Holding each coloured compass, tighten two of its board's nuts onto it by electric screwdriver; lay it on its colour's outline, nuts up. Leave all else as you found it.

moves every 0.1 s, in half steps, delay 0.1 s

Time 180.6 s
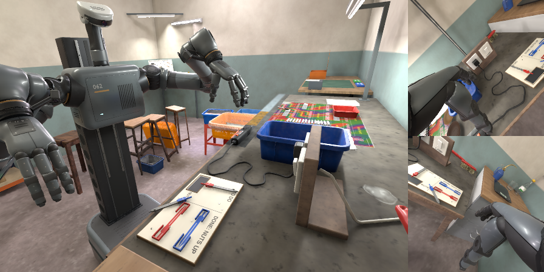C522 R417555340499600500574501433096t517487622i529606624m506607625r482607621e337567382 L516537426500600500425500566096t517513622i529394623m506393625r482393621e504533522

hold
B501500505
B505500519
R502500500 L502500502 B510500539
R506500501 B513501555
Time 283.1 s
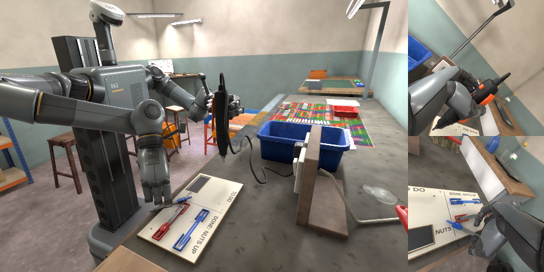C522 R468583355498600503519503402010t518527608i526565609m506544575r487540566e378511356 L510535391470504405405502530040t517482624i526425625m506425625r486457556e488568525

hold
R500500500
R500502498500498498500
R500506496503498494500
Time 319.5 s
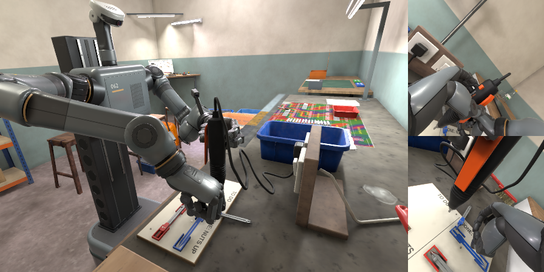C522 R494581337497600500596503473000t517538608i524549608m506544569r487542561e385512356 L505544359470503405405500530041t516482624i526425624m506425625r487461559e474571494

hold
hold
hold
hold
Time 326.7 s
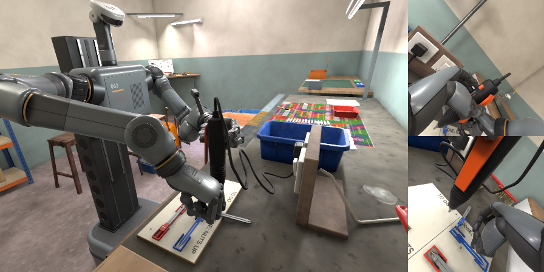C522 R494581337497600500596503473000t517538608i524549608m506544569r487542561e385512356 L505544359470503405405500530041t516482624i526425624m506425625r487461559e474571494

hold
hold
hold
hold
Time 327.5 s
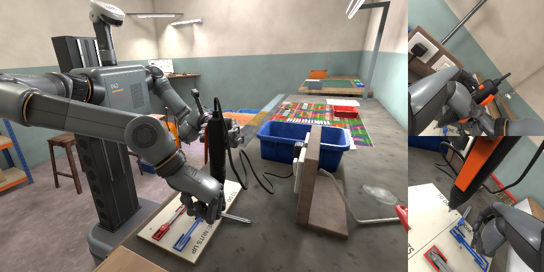C522 R494581337497600500596503473000t517538608i524549608m506544569r487542561e385512356 L505544359470503405405500530041t516482624i526425624m506425625r487461559e474571494

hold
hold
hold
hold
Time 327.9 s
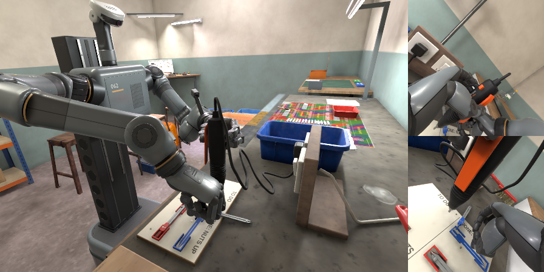C522 R494581337497600500596503473000t517538608i524549608m506544569r487542561e385512356 L505544359470503405405500530041t516482624i526425624m506425625r487461559e474571494

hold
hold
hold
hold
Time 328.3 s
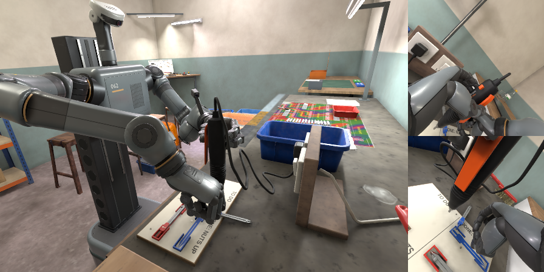C522 R494581337497600500596503473000t517538608i524549608m506544569r487542561e385512356 L505544359470503405405500530041t516482624i526425624m506425625r487461559e474571494

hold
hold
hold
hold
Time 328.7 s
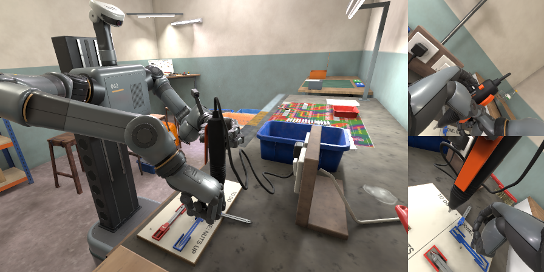C522 R494581337497600500596503473000t517538608i524549608m506544569r487542561e385512356 L505544359470503405405500530041t516482624i526425624m506425625r487461559e474571494

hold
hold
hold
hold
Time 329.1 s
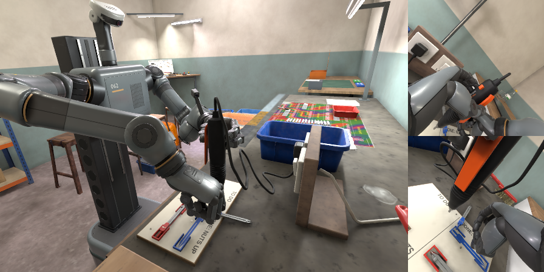C522 R494581337497600500596503473000t517538608i524549608m506544569r487542561e385512356 L505544359470503405405500530041t516482624i526425624m506425625r487461559e474571494

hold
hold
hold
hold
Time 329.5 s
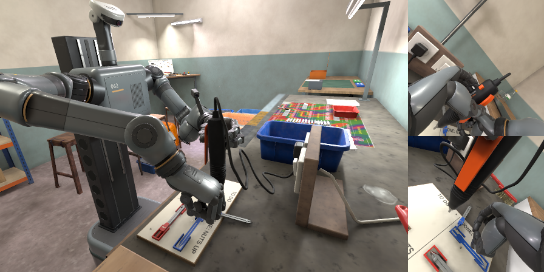C522 R494581337497600500596503473000t517538608i524549608m506544569r487542561e385512356 L505544359470503405405500530041t516482624i526425624m506425625r487461559e474571494

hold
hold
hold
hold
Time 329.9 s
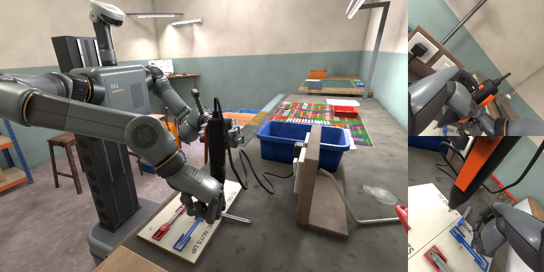C522 R494581337497600500596503473000t517538608i524549608m506544569r487542561e385512356 L505544359470503405405500530041t516482624i526425624m506425625r487461559e474571494

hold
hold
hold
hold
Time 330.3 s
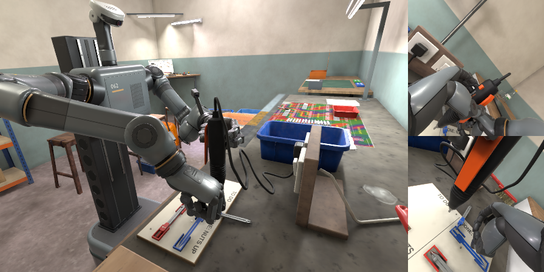C522 R494581337497600500596503473000t517538608i524549608m506544569r487542561e385512356 L505544359470503405405500530041t516482624i526425624m506425625r487461559e474571494

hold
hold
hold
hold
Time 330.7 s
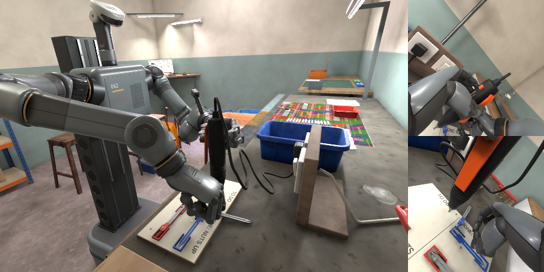C522 R494581337497600500596503473000t517538608i524549608m506544569r487542561e385512356 L505544359470503405405500530041t516482624i526425624m506425625r487461559e474571494

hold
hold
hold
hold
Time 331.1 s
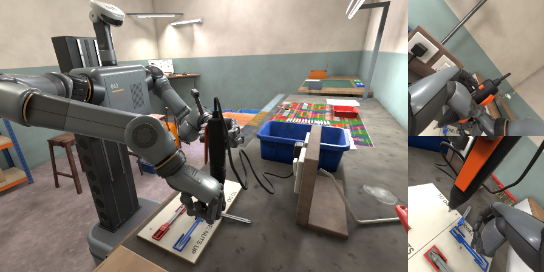C522 R494581337497600500596503473000t517538608i524549608m506544569r487542561e385512356 L505544359470503405405500530041t516482624i526425624m506425625r487461559e474571494

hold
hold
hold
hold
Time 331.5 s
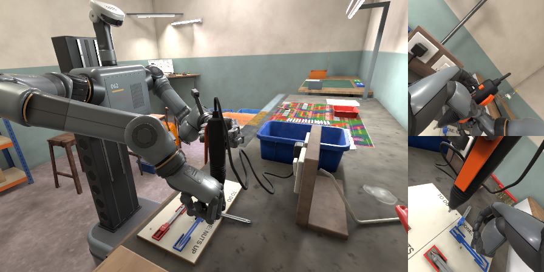C522 R494581337497600500596503473000t517538608i524549608m506544569r487542561e385512356 L505544359470503405405500530041t516482624i526425624m506425625r487461559e474571494

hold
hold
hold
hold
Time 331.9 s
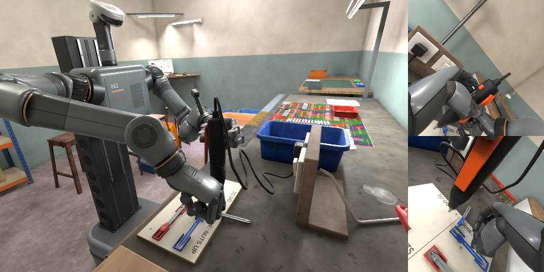C522 R494581337497600500596503473000t517538608i524549608m506544569r487542561e385512356 L505544359470503405405500530041t516482624i526425624m506425625r487461559e474571494

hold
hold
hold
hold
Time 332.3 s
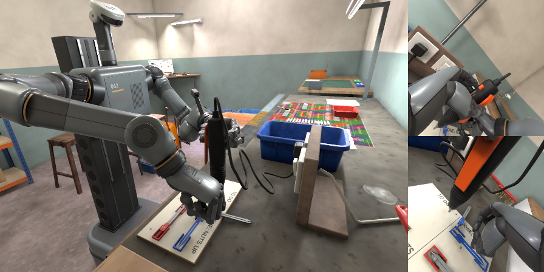C522 R494581337497600500596503473000t517538608i524549608m506544569r487542561e385512356 L505544359470503405405500530041t516482624i526425624m506425625r487461559e474571494

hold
Rt501501499i500500499 L499476514
R500496502t500492503i501509503m500500502r500499502 L497460530
R500478504500494500500t500480505i502524506m500499505r500499505 L495464560
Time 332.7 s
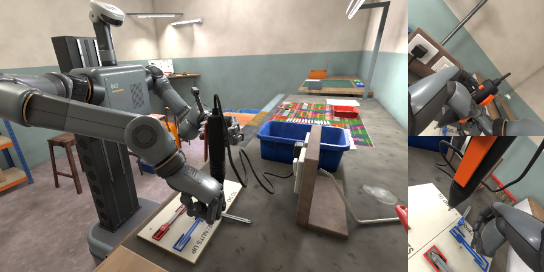C522 R494581337497600501596503473000t517536608i524552609m506544569r487541561e385512356 L504540362470503405405501530041t516482624i526425624m506425625r487461559e477570496

R499462506500486500500t500477505i502529506m500500505r500499505 L494482588e529514581
R499468506498476500500t500482502i502522502m500500504 L493490600e526516595
R499488508498470500500t500490500i501511500r500500502 L493490602498502500500e520512596
R499498506500466500500 L493490600e512510597
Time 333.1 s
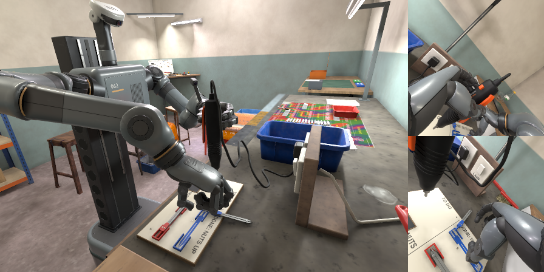C522 R494576338497600500599503486031t517514613i527580614m506544575r487540566e385510356 L503537379470503405405501530041t516482624i526425624m506425625r487461559e481572510

R499500506500464500500t500498500 L495492598e506506595
R499500508500464500500 L494492586e503500583
R499500510500464500500 L496492570e500498568
R499500508500464500500 L497492552498500502500e499496552
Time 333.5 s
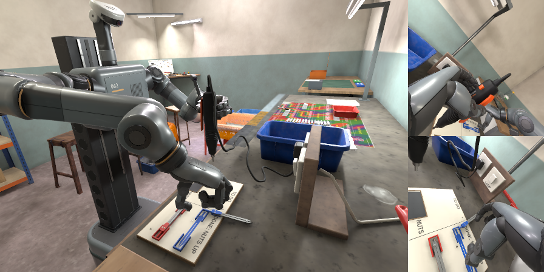C522 R494576340498600499599502516035t517511613i527582614m506544575r487540567e387511356 L502536400470503405405501530041t516482624i526425624m506425625r487461559e483574532

R501500508500464500500 L499496534e499496536
R501498508500464500500 L498498518e498498518
R499498508500464500500 Le499500506
R499500508500464500500
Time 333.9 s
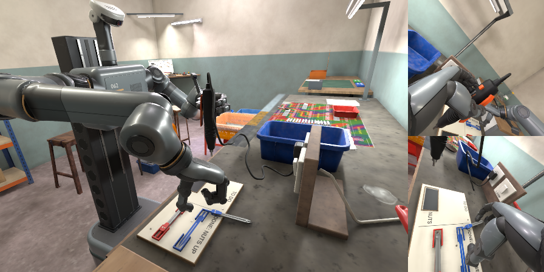C522 R495576341498600499592502539035t517511613i527582614m506544575r487540567e390513356 L502536405470502405405500530041t516482624i526425624m506425625r487461559e483573537

R499500508500466500500
R499500508500466500500
R499498508500464500500
R499498508500464500500
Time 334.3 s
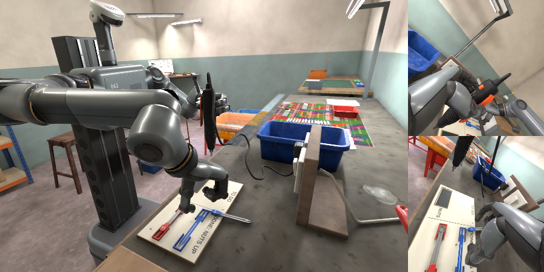C522 R495576343499600499577502564035t517511613i527582614m506544575r487540567e397517357 L502536404470502405405500530041t516482624i526425624m506425625r487461559e483573537

R499500508498464500500
R501500510498464500500
R501498508500466502500
R501498508500470502500e537498511
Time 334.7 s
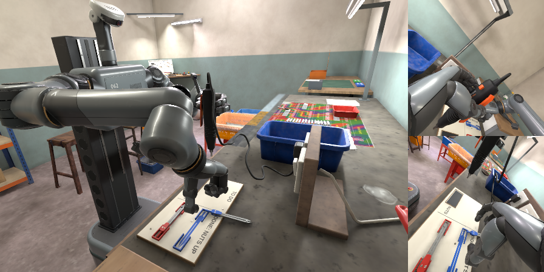C522 R495576344499600498557502582035t517511613i527582614m506544575r487540567e404520358 L502535404470502405405500530041t516482624i526425624m506425625r487461559e483573537

R499502506500476500500e527496508
R500506504500482500500
R498512504500490500500
R498510502500496500500
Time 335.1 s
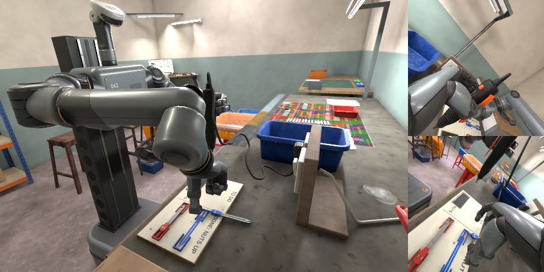C522 R495578345499600498545502589035t517511613i527582614m506544575r487540567e409520360 L502535405470502405405500530041t516482624i526425624m506425625r487461559e482573537

hold
hold
hold
hold
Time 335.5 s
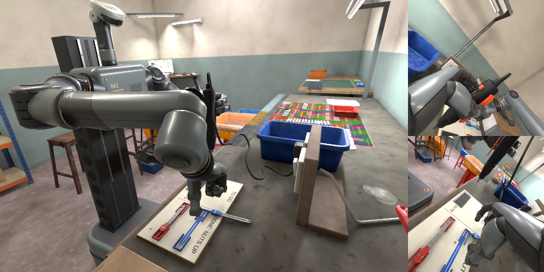C522 R495578345499600498545502590035t517511613i527582614m506544575r487540567e409520360 L502536404470502405405500530041t516482624i526425624m506425625r487461559e483573537

hold
hold
R500498500
hold
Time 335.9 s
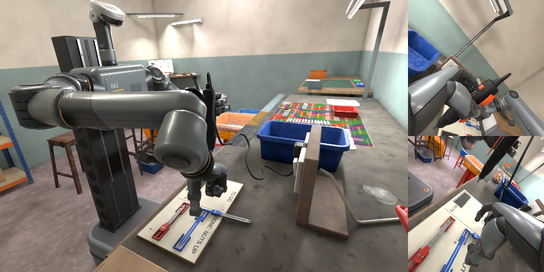C522 R495578345499600498545502589035t517511613i527582614m506544575r487540567e409520360 L502536404470502405405500530041t516482624i526425624m506425625r487461559e483573537

hold
hold
hold
hold
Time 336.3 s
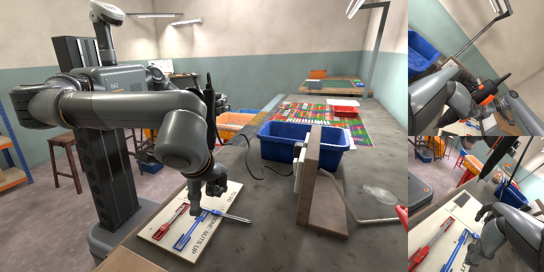C522 R495578345499600498545502589035t517511613i527582614m506544575r487540567e409520360 L502536404470502405405500530041t516482624i526425624m506425625r487461559e483573537

B502500500
B512500500
B527500500
R504504496 B537500501
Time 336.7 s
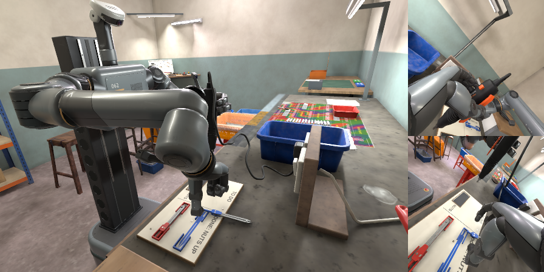C522 R496577344500600498545502589035t517511613i527582614m506544575r487540567e410520359 L503535403470502405405501530041t516482624i526425624m506425625r487461559e484573536

B537500503
B526500503
hold
hold
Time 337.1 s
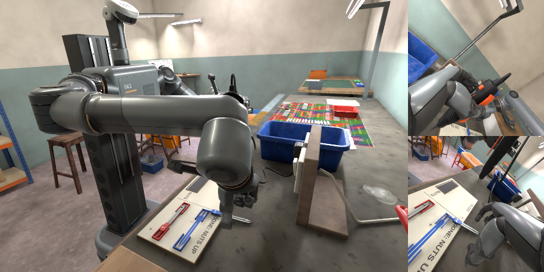C522 R511579337499600499545502589035t517511613i527582614m506544575r487540567e423520353 L518537396470502405405499530041t516482624i526425624m506425625r487461559e497573530

hold
hold
hold
hold
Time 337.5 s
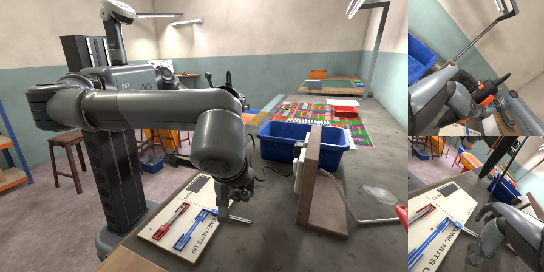C522 R510578338499600498544502590035t517511613i527582614m506544575r487540567e424520353 L516536398470502405405500530041t516482624i526425624m506425625r487461559e497573531

hold
hold
hold
hold
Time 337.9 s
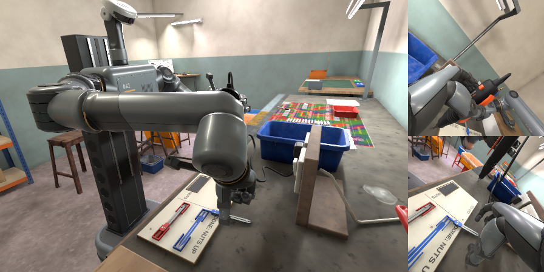C522 R509578338499600498545502589035t517511613i527582614m506544575r487540567e424520353 L516535398470502405405500530041t516482624i526425624m506425625r487461559e497573530

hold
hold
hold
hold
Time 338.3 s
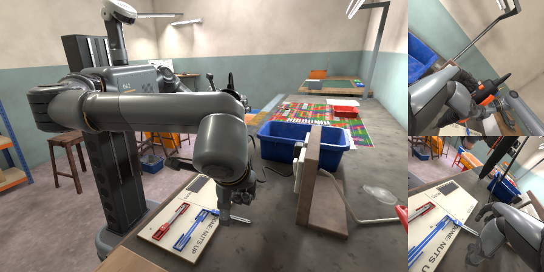C522 R509578338499600498545502589035t517511613i527582614m506544575r487540567e424520353 L516535397470502405405500530041t516482624i526425624m506425625r487461559e497573530

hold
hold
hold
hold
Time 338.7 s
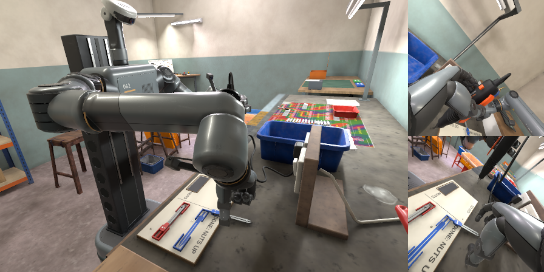C522 R509578338499600498545502589035t517511613i527582614m506544575r487540567e424520353 L516536397470502405405500530041t516482624i526425624m506425625r487461559e497573530

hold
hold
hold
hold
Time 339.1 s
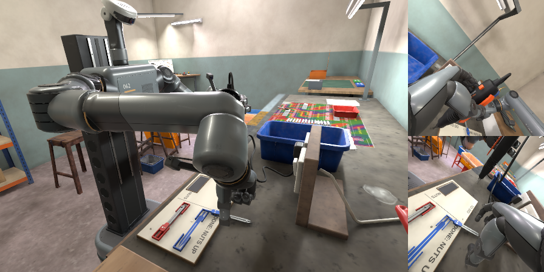C522 R509578338499600498545502589035t517511613i527582614m506544575r487540567e424520353 L516536397470502405405500530041t516482624i526425624m506425625r487461559e497573530

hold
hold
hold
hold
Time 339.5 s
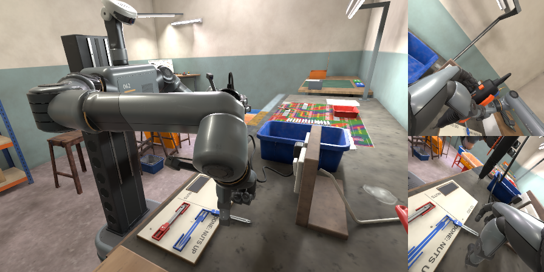C522 R509578338499600498545502589035t517511613i527582614m506544575r487540567e424520353 L516536397470502405405500530041t516482624i526425624m506425625r487461559e497573530

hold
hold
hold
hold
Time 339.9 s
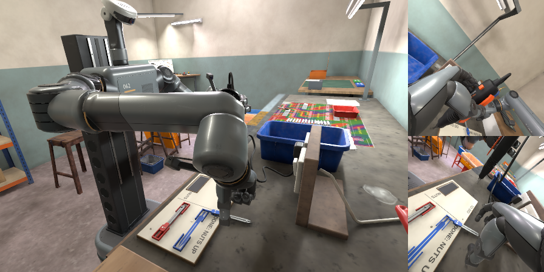C522 R509578338499600498545502589035t517511613i527582614m506544575r487540567e424520353 L516536397470502405405500530041t516482624i526425624m506425625r487461559e497573530

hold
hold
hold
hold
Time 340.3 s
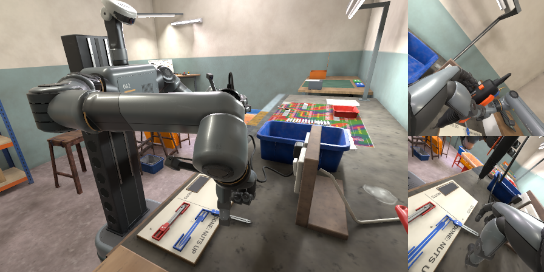C522 R509578338499600498545502589035t517511613i527582614m506544575r487540567e424520353 L516536397470502405405500530041t516482624i526425624m506425625r487461559e497573530

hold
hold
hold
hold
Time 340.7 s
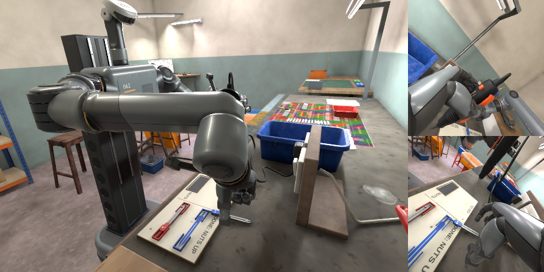C522 R509578338499600498545502589035t517511613i527582614m506544575r487540567e424520353 L516536397470502405405500530041t516482624i526425624m506425625r487461559e497573530

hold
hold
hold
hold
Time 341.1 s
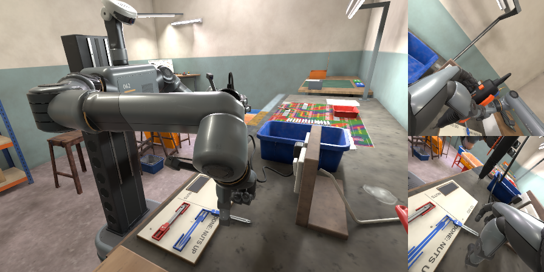C522 R509578338499600498545502589035t517511613i527582614m506544575r487540567e424520353 L516536397470502405405500530041t516482624i526425624m506425625r487461559e497573530

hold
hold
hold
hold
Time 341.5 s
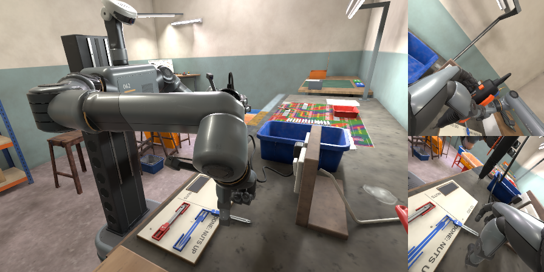C522 R509578338499600498545502589035t517511613i527582614m506544575r487540567e424520353 L516536397470502405405500530041t516482624i526425624m506425625r487461559e497573530

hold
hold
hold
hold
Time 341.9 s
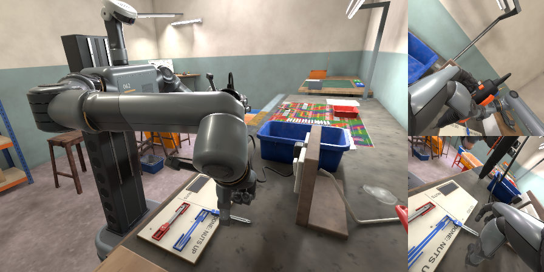C522 R509578338499600498545502589035t517511613i527582614m506544575r487540567e424520353 L516536397470502405405500530041t516482624i526425624m506425625r487461559e497573530

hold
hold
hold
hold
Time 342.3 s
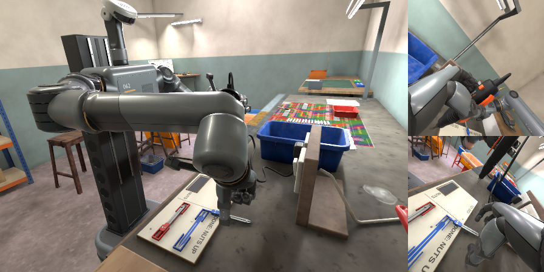C522 R509578338499600498545502589035t517511613i527582614m506544575r487540567e424520353 L516536397470502405405500530041t516482624i526425624m506425625r487461559e497573530

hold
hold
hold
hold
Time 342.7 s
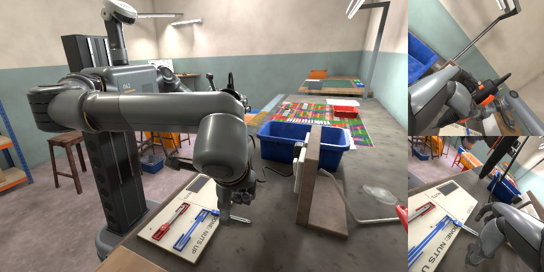C522 R509578338499600498545502589035t517511613i527582614m506544575r487540567e424520353 L516536397470502405405500530041t516482624i526425624m506425625r487461559e497573530

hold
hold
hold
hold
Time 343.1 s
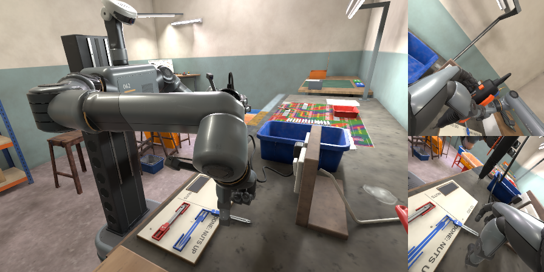C522 R509578338499600498545502589035t517511613i527582614m506544575r487540567e424520353 L516536397470502405405500530041t516482624i526425624m506425625r487461559e497573530

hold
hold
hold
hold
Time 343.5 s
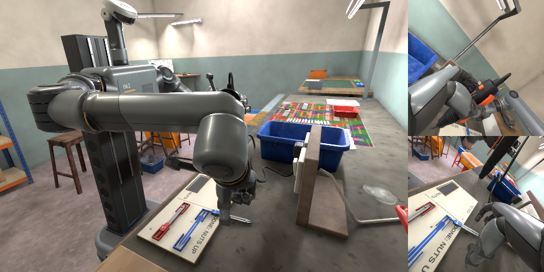C522 R509578338499600498545502589035t517511613i527582614m506544575r487540567e424520353 L516536397470502405405500530041t516482624i526425624m506425625r487461559e497573530

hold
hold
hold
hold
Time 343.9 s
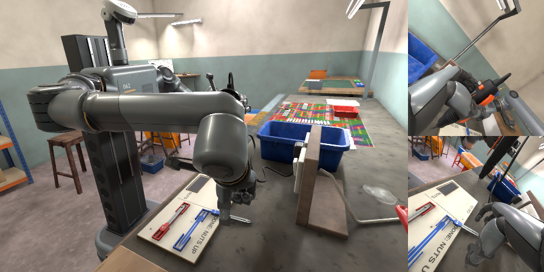C522 R509578338499600498545502589035t517511613i527582614m506544575r487540567e424520353 L516536397470502405405500530041t516482624i526425624m506425625r487461559e497573530

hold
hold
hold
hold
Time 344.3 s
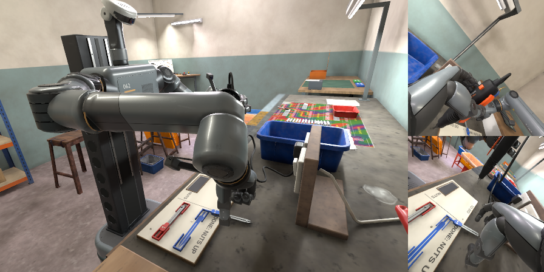C522 R509578338499600498545502589035t517511613i527582614m506544575r487540567e424520353 L516536397470502405405500530041t516482624i526425624m506425625r487461559e497573530

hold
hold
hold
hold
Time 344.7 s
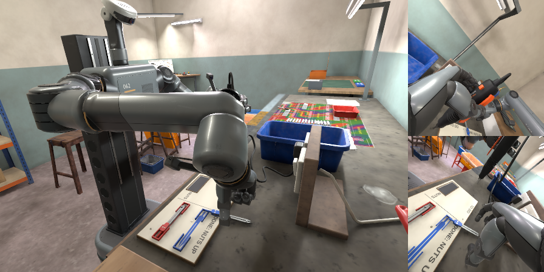C522 R509578338499600498545502589035t517511613i527582614m506544575r487540567e424520353 L516536397470502405405500530041t516482624i526425624m506425625r487461559e497573530

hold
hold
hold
R500502502
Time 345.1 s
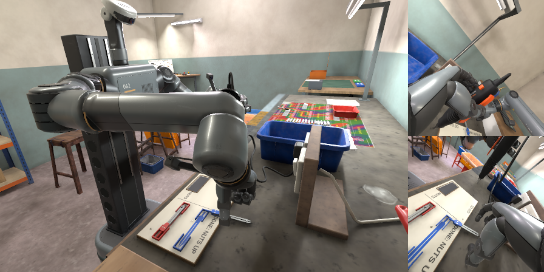C522 R509578338499600498545502589035t517511613i527582614m506544575r487540567e424520353 L516536397470502405405500530041t516482624i526425624m506425625r487461559e497573530

R498506502498500500500
R498510502
R498510502498500502500
R498510502498500502500
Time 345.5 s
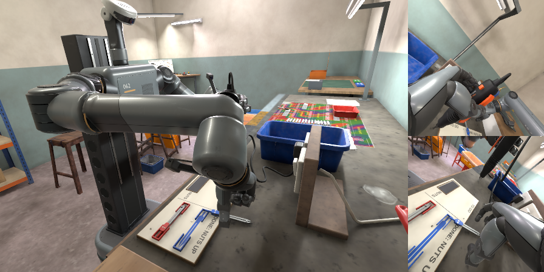C522 R509580338499600497545503589035t517511613i527582614m506544575r487540567e424521353 L516535397470502405405500530041t516482624i526425624m506425625r487461559e497573530

R500510502
R498510502498502500500
R498510502
R498510502498500500500
